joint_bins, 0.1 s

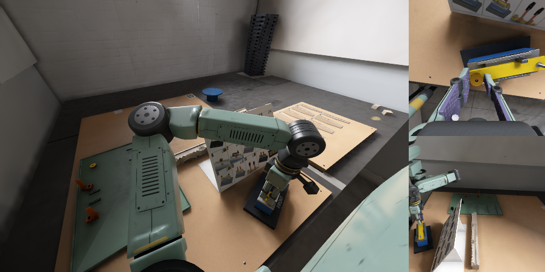R joints 9 108 80 124 70 88 35, 329 -369 127, 1 -1 -100, 17 -99 1, 30. Torso joints 607. Base. Camera 230 -45 577, 67 -41 -62, -52 -86 0

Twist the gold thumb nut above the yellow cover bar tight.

128 130 128 128 127 126 84 64 128 128 128 128
